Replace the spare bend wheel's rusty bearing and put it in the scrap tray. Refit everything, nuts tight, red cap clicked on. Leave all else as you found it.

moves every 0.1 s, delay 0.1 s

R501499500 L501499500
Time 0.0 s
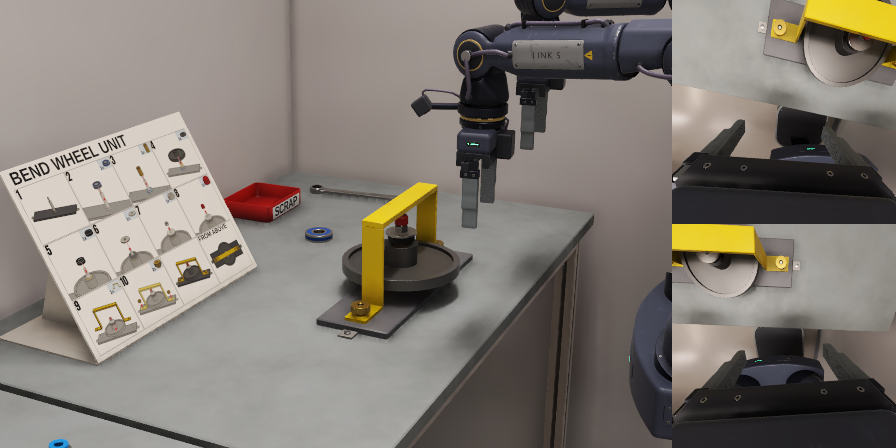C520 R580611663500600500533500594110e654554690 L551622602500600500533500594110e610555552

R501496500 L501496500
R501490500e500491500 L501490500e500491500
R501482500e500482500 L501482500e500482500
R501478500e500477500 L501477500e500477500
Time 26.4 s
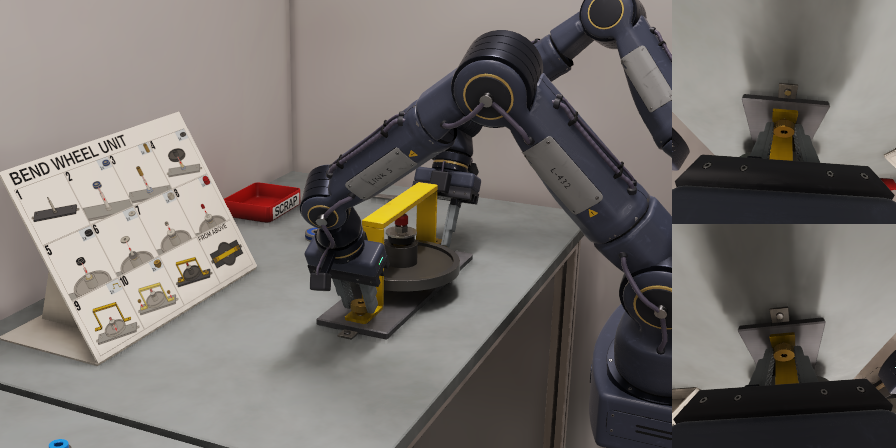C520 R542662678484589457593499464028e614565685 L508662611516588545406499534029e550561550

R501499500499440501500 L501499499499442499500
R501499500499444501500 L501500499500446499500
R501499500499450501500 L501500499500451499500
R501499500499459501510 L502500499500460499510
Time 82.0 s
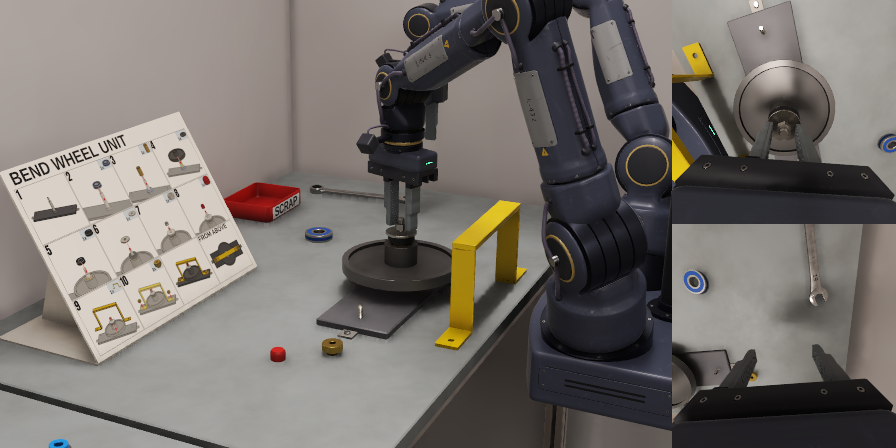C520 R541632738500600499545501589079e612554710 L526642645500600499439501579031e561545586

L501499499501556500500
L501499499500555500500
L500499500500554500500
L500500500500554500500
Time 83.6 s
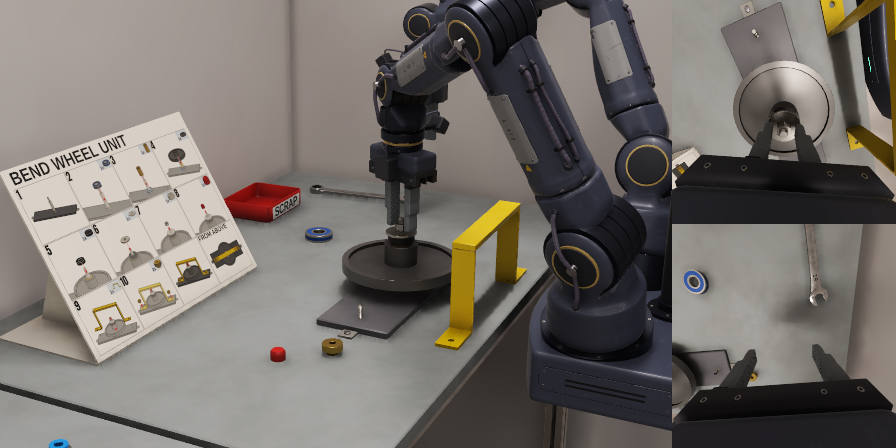C520 R541632738500600499545501589079e612554710 L526642644500600501562500422031e548551576

L500500500500556500500
L501499499500552500500
L501499499500533500500
L501499499501512500500
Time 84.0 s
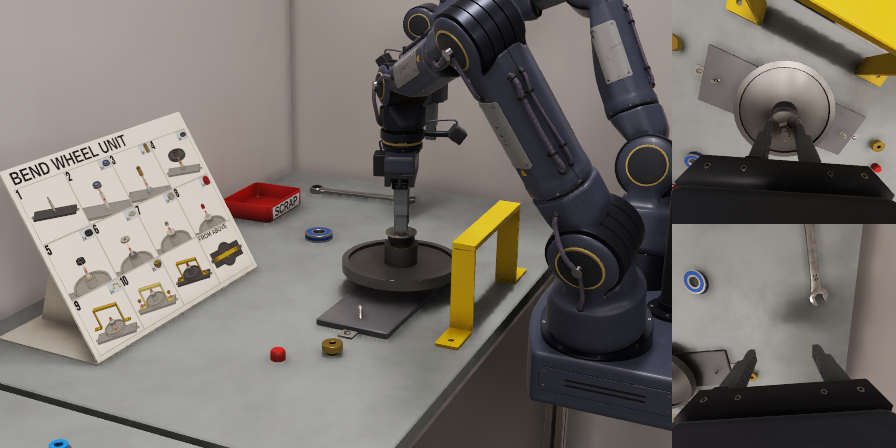C520 R541632738500600499545501589079e612554710 L525642645500600500478500403031e545553575

hold
L501499499500500500478
hold
hold
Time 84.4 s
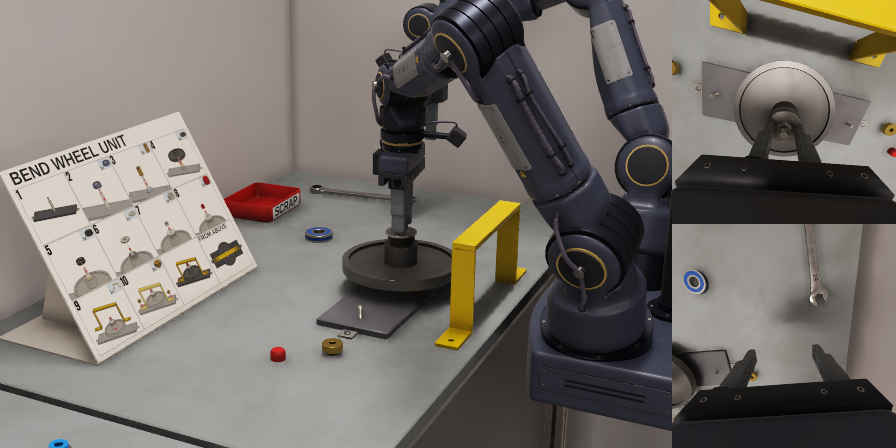C520 R541632738500600499545501589079e612554710 L526642644501600501467501406031e544553574

L501500500
hold
hold
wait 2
L501500500500477500500
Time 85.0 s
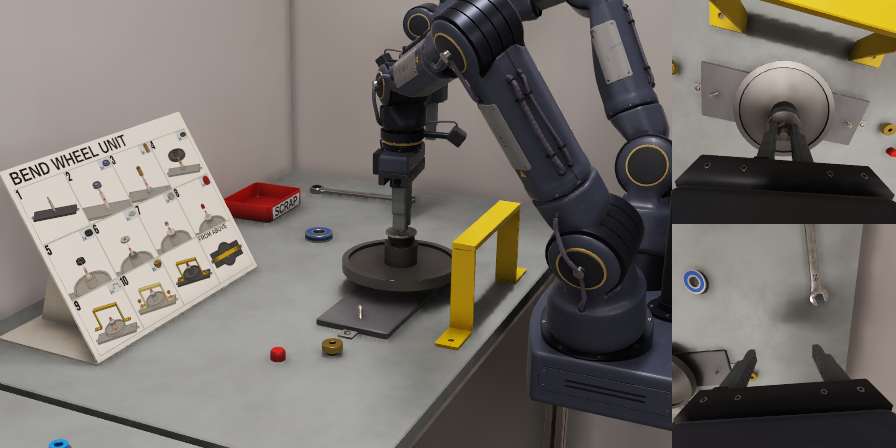C520 R541632737500600499545501589079e612554710 L526642644501600500468500405018e544553575

L501500500500455500500
L501500500500446500500
L501500499500446500500
L501500499500444500500
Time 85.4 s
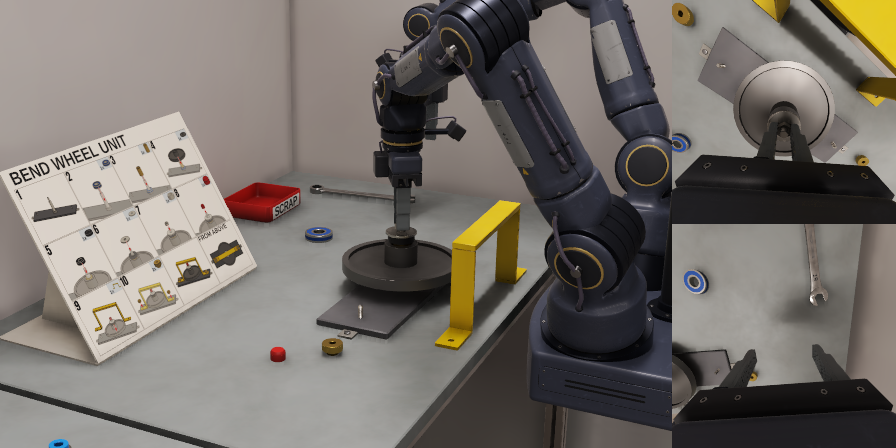C520 R541632737500600499545501589079e612554710 L526642644500600500518500402018e547552576

L501500499500445500500
L501500499500444500500
L501500499500444500500
L501500499500445500500
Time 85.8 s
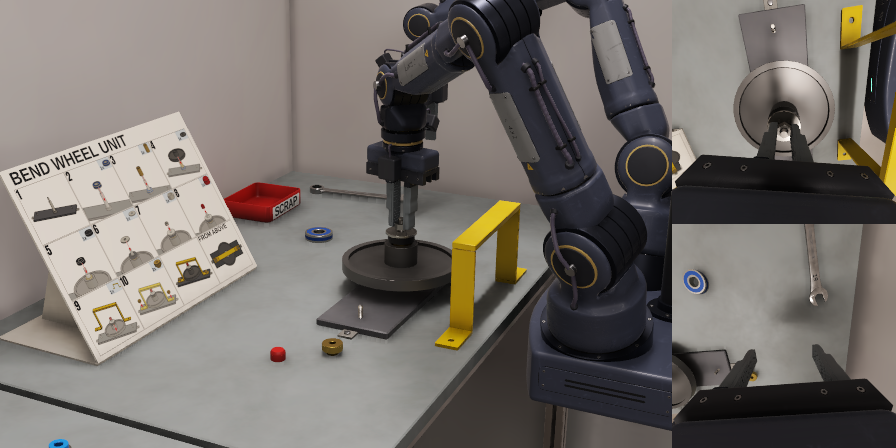C520 R541632738500600499545501589079e612554710 L525642644500600501577500437018e550550578

L501500499500445500500
L501500499499444500500
L501500499499446500500
L502500499500445500500
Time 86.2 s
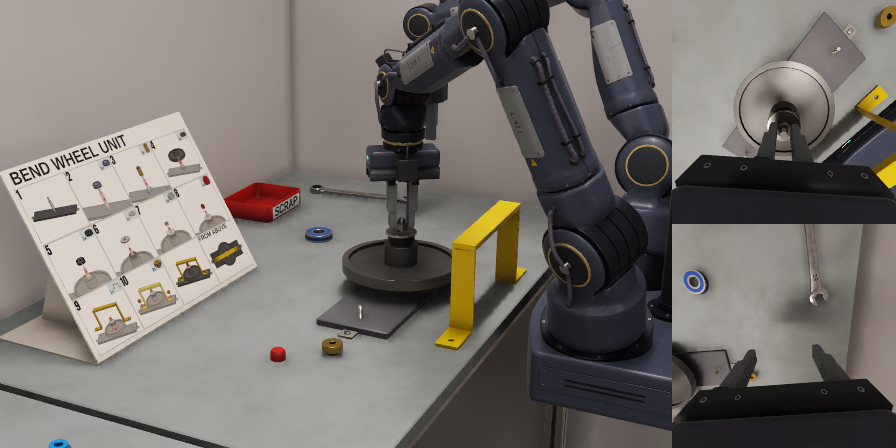C520 R541632738500600499545501589079e612554710 L525642645499600500599501513018e553548580

L502500499500444500500
L502500499500446500500
L502500499500446500500
L502500499500446500500
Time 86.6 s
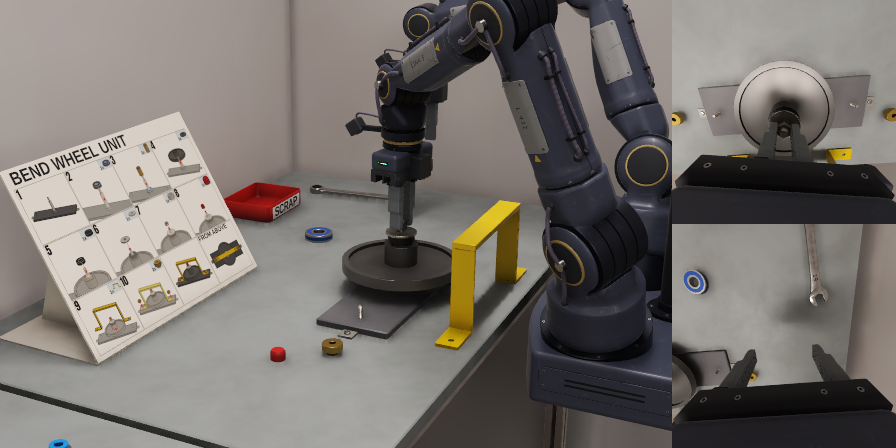C520 R541632738500600499545501589079e612554710 L525642644499600500559501581018e556547582

L502500499500444500500
L502500500500444500500
L502500500500445500500
L502500500500445500500
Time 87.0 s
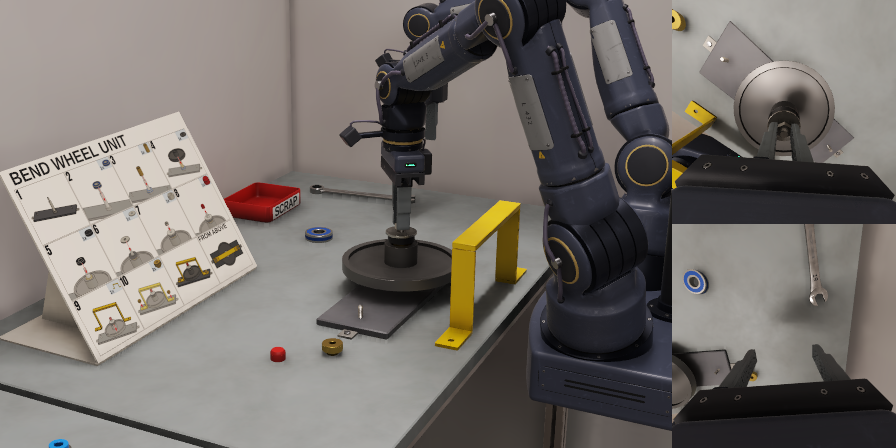C520 R541632737500600499545501589079e612554710 L525642644500600499474501596018e560546585

L502500500500445500500
L501500500500446500500
L501500500500445500500
L501500500500445500500
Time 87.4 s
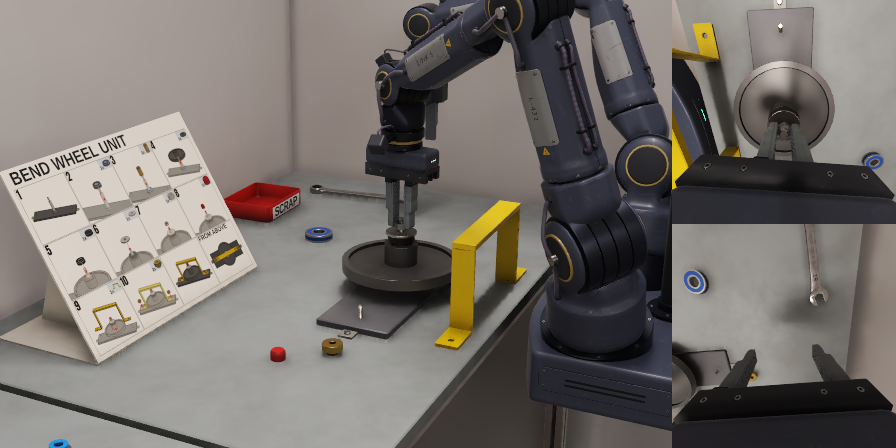C520 R541632737500600499545501589079e612554710 L525642644500600499412500548018e563545587

L501500500501448500513
L501500500501468500500
L501500500500488500500
hold
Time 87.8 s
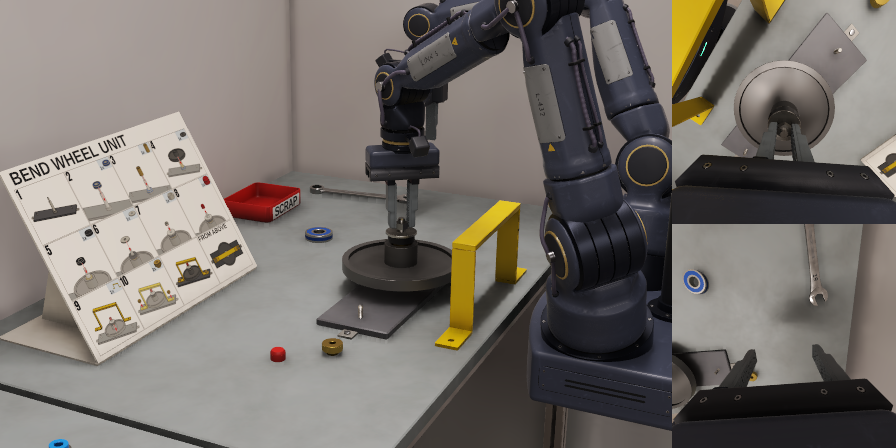C520 R541632738500600499545501589079e612554710 L526642644501600500402501482027e566544590

hold
hold
L500500499500522500500
L500500499500545500500
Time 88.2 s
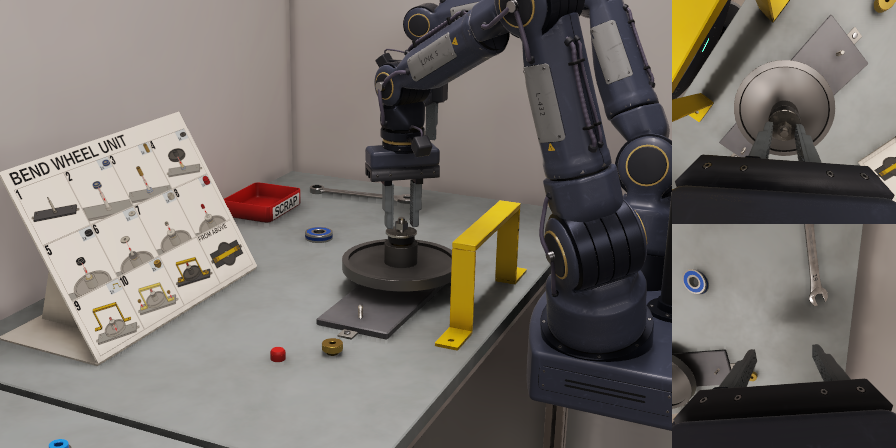C520 R541632738500600499545501589079e612554710 L526642645501600500402500481031e566544590

L500499499500554500500
L501499499501555500500
L502499499501555500500
L501500499500554500500
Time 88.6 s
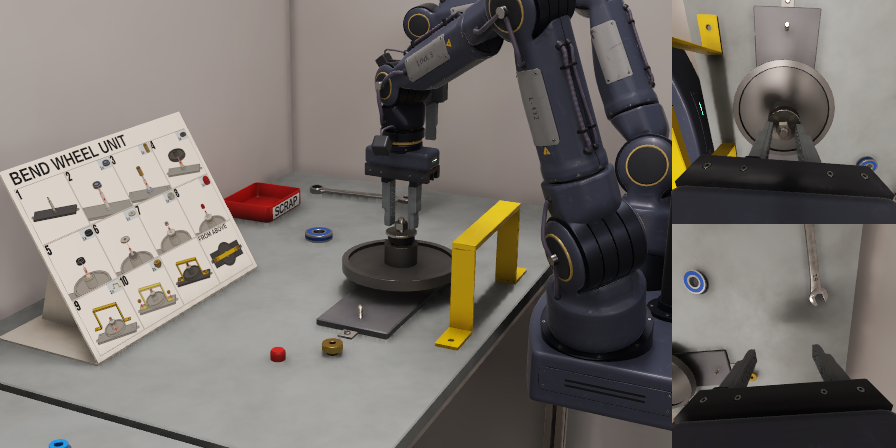C520 R541632738500600499545501589079e612554710 L525642645500600500418500558031e563545587

L501500499500556500500
L501499500500555500500
L501499499500555500500
L501499499500554500500
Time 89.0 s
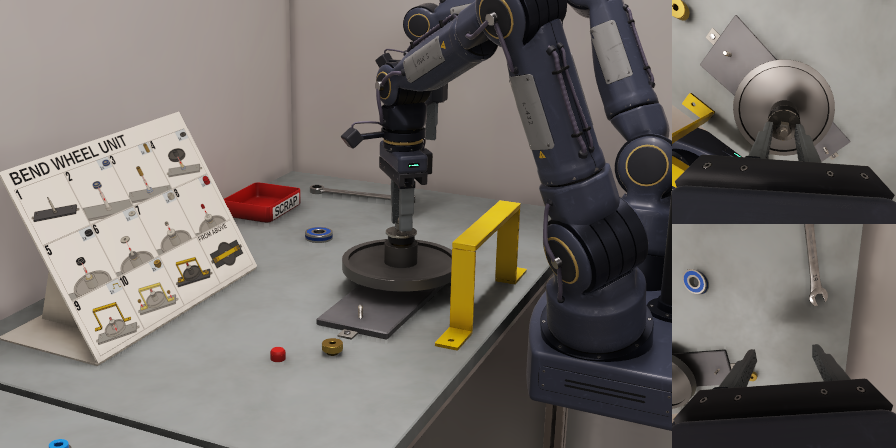C520 R541632738500600499545501589079e612554710 L526642645500600500486500599031e559546584

L501500499500555500500
L501500499500555500500
L500500499500554500500
L500499499500555500500
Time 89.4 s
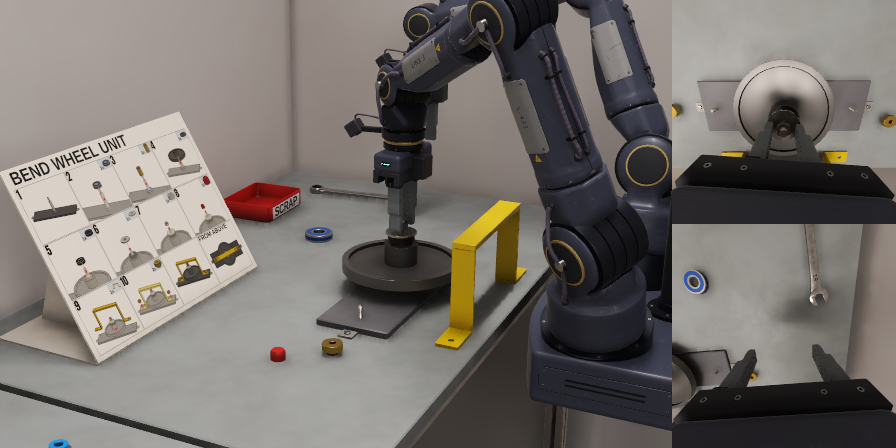C520 R541632738500600499545501589079e612554710 L526642644500600500561500579031e556547582

L501499499500556500500
L501499499500555500500
L501500499500555500500
L500500500500555500500
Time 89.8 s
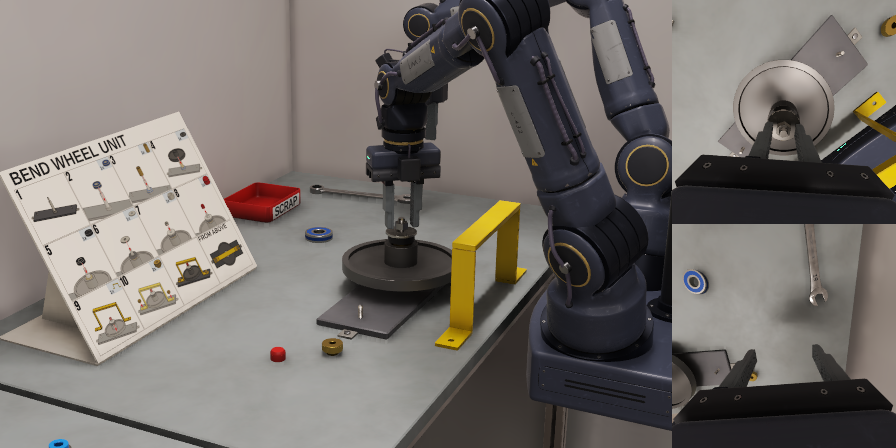C520 R541632738500600499545501589079e612554710 L526642644500600500599500511031e553548580

L500500500500556500500
L501499499501556500500
L501499499501555500500
L501499499500554500500
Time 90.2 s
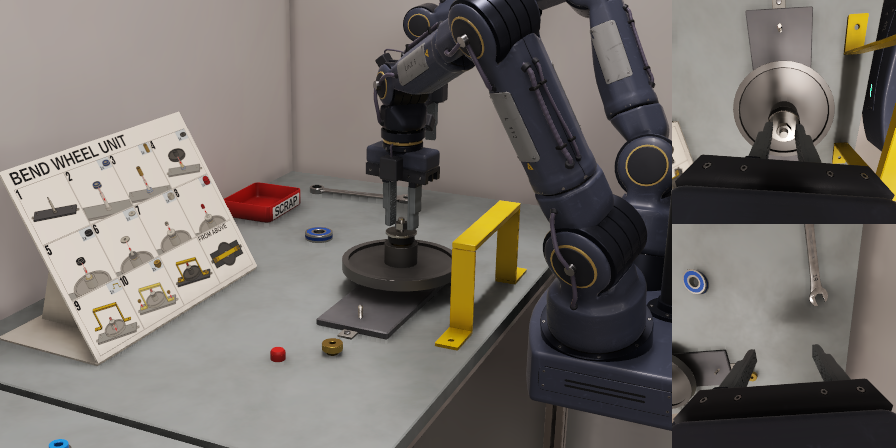C520 R541632738500600499545501589079e612554710 L526642644500600501576500435031e550550578

L501500499500554500500
L500500499500555500500
L501500499500556500500
L501499500501551500500
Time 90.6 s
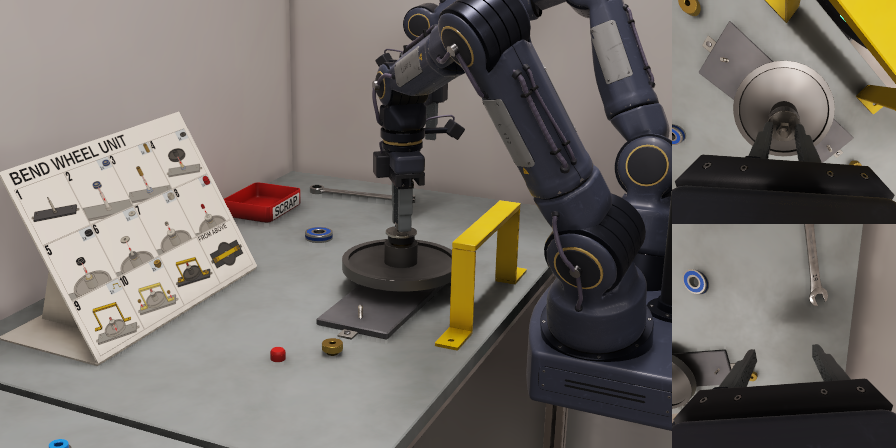C520 R541632738500600499545501589079e612554710 L525642644501600500506500400031e547552576

L501499499501532500500
L501499499500513501500
hold
L501499500500500500478
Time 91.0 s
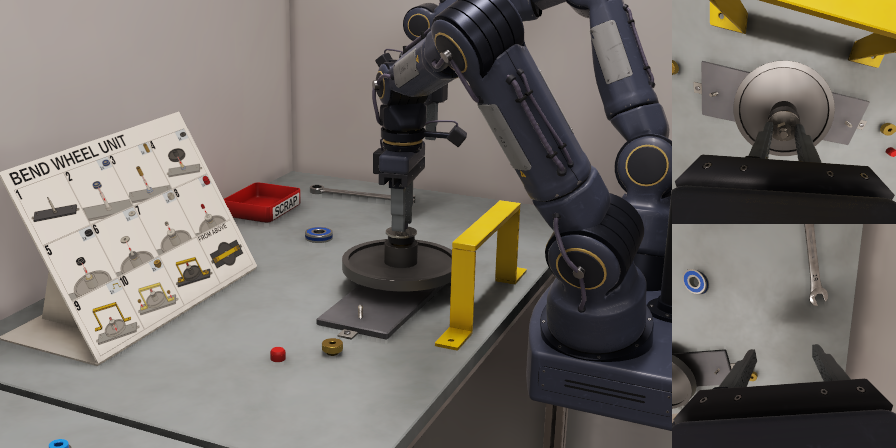C520 R541632737500600499545501589079e612554710 L526642644500600500467500406031e544553574

hold
hold
hold
hold
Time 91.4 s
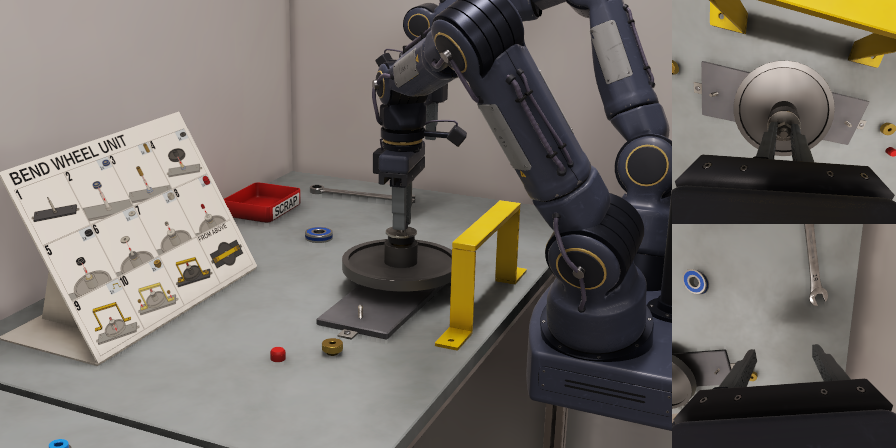C520 R541632737500600499545501589079e612554710 L526642644500600500468500405019e544553574

hold
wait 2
L501500500500477500500
L501500500500455500500
L501500500500445500500
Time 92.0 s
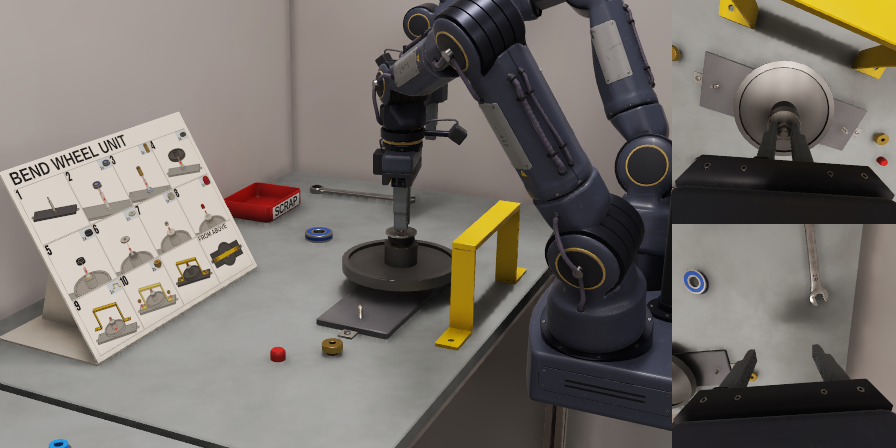C520 R541632737500600499545501589079e612554710 L526642644500600500478500402018e545553575

L501500500500446500500
L501500499500444500500
L501500499500445500500
L501500499500444500500
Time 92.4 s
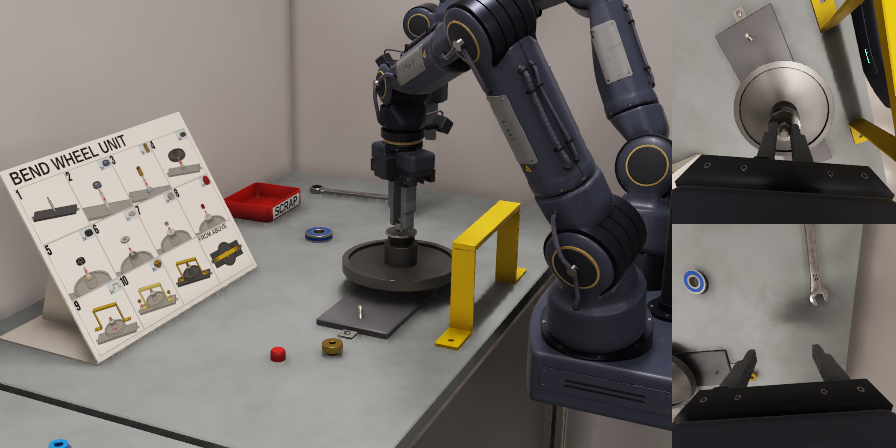C520 R541632738500600499545501589079e612554710 L526642644500600500563500423018e549550577

L501500499500445500500
L501500499500445500500
L501500499500444500500
L501500499500445500500
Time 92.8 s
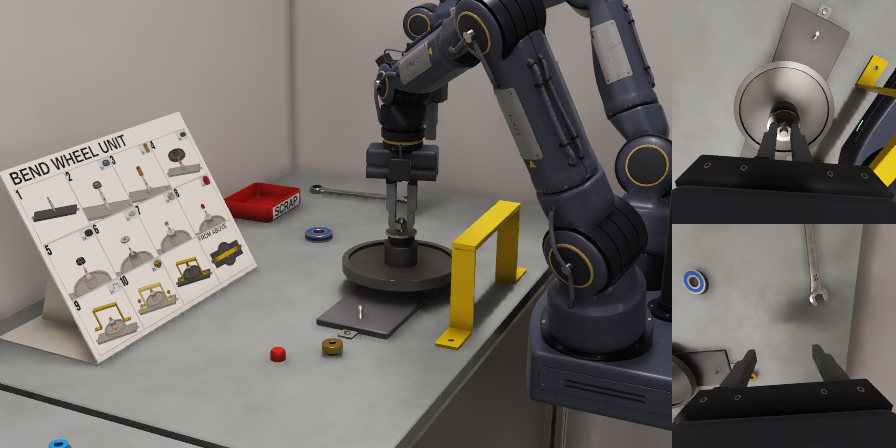C520 R541632738500600499545501589079e612554710 L525642645500600501600500492018e552549579

L501500499500444500500
L502500499500445500500
L502500499500445500500
L502500499500445500500
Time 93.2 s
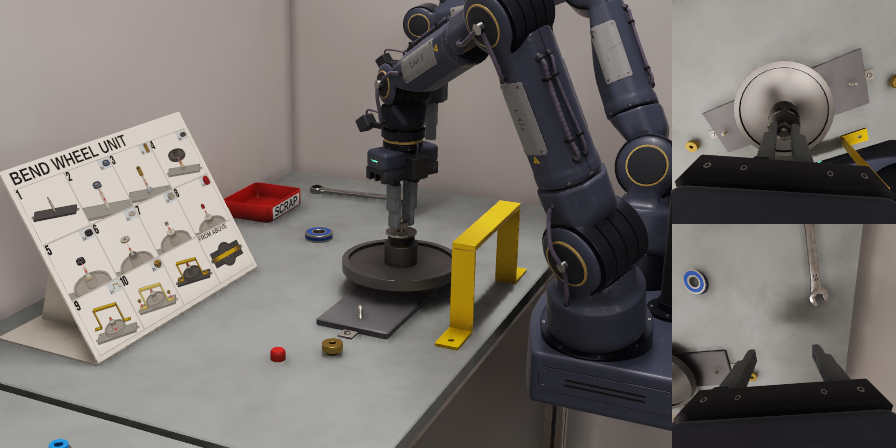C520 R541632738500600499545501589079e612554710 L525641645499600500574500567018e555547581

L502500499500445499500
L502500499500444499500
L502500500500446500500
L502500500500445500500
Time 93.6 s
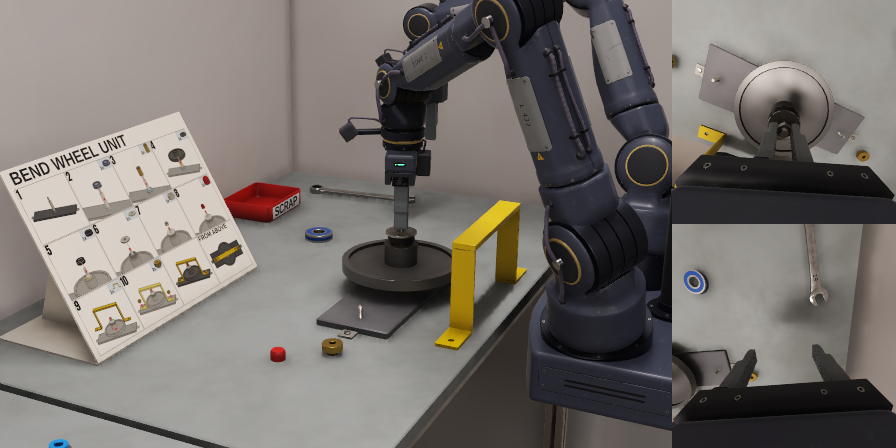C520 R541632738500600499545501589079e612554710 L525641644499600500503500600018e558546583

L502500500500444499500
L502500500500446499500
L502500500500445500500
L501500500500445500500
